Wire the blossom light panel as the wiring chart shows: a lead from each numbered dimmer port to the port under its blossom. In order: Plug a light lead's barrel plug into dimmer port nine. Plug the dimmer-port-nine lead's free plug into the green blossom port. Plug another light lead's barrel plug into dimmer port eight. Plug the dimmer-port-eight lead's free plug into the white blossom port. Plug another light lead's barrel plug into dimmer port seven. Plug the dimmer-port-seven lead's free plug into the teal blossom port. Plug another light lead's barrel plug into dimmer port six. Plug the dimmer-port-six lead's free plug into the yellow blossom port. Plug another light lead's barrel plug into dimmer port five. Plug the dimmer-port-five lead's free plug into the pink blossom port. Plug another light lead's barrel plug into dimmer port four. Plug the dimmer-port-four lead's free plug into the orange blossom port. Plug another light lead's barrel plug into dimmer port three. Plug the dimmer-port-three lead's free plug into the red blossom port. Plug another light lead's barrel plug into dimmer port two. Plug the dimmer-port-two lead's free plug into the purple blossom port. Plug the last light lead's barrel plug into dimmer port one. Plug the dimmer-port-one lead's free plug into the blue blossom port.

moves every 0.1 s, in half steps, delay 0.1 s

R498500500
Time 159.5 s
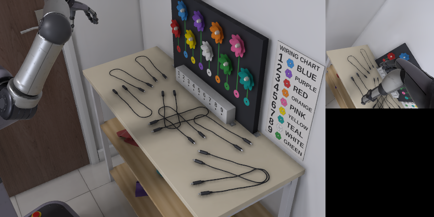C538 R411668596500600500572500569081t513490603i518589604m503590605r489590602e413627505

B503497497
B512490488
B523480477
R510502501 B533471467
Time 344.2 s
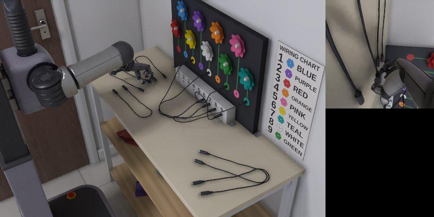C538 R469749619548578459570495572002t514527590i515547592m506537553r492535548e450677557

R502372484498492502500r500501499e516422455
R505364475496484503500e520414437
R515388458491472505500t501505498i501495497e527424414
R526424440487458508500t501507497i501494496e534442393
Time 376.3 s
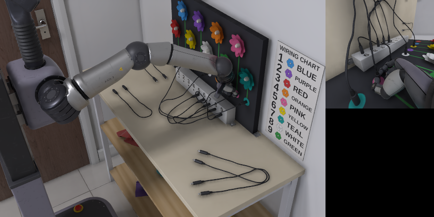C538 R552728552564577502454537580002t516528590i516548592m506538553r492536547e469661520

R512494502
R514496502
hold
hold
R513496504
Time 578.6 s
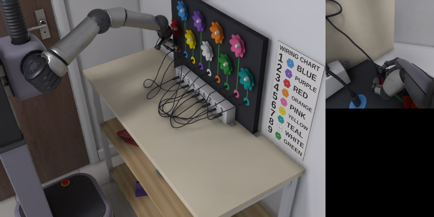C538 R500728643566575503454537580005t515526591i517549593m506538552r491537546e429659582

Rt499489500i499512499m500499504r500499504
Rt499493499i498511499m500498506r501497505
Rt499497500m500499507r501499504
Ri498502500m500500505r500499504
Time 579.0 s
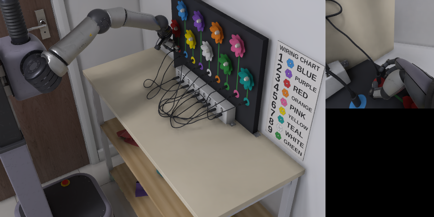C538 R500728643566575503454537580018t514518590i516561592m506536558r492535551e429659582

Ri498500500m500500504r500499504
hold
R498496500
R496492501r500500501
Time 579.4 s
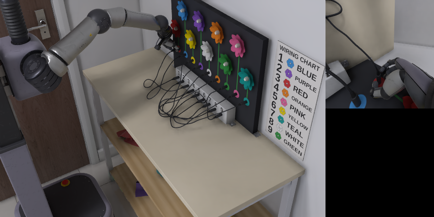C538 R500728643566575503454537580018t514518591i514561592m506536562r492534555e429659582

R494486503
R484478500
R471472498
R452466486
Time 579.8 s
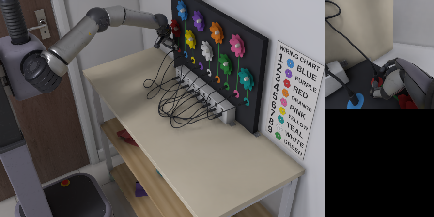C538 R498725643566575503454537581018t514518591i514561592m506536562r492534555e428655582

R436462474
R421454456e449402464
R411448441e446396447
R400448429505502509500
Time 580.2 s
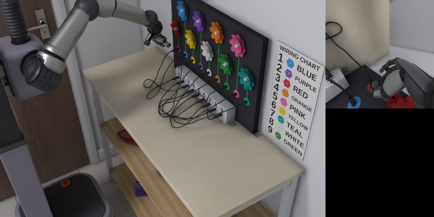C538 R486718637566575503454537581018t514518591i514561592m506536562r492534555e419640577

R391454424513504518500
R388466428518504528500
R392476434523504533500
R404484444523502533500
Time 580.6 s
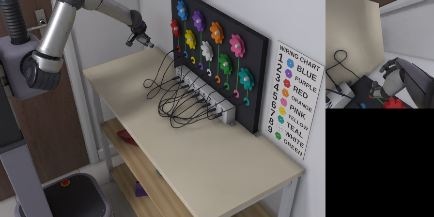C538 R467712624556582509452523585018t514518591i514561592m506536562r492534555e414625560

R415488451520502532500e513476397
R430490461516502528500e513486414
R441490468513502522500
R454494476510500517500
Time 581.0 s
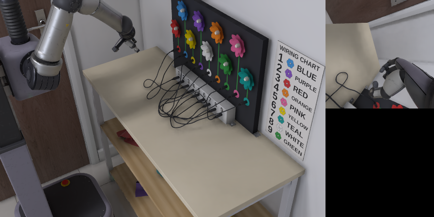C538 R454710617542589518451506587018t514518591i514561592m506536562r492534555e416622544

R468494484508500513500
R481498492
hold
hold
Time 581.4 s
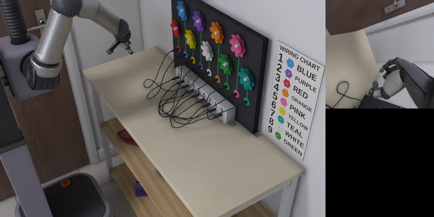C538 R449710615537591521451500587018t514518591i514561592m506536562r492534555e416622539

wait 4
R500500502
hold
hold
R500500500
hold
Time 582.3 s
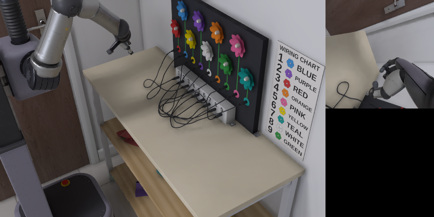C538 R450710615537591521451500587018t514518591i514561592m506536562r492534555e417622539

hold
hold
hold
hold
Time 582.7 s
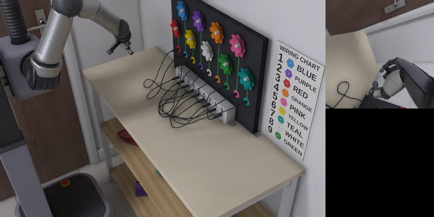C538 R450710615537591521451500587018t514518591i514561592m506536562r492534555e417622539

hold
hold
hold
hold
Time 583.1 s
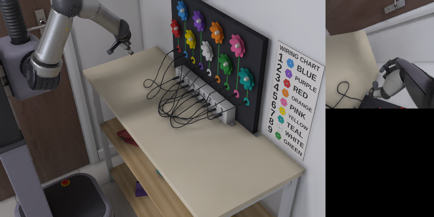C538 R450710615537591521451500587018t514518591i514561592m506536562r492534555e417622539

done
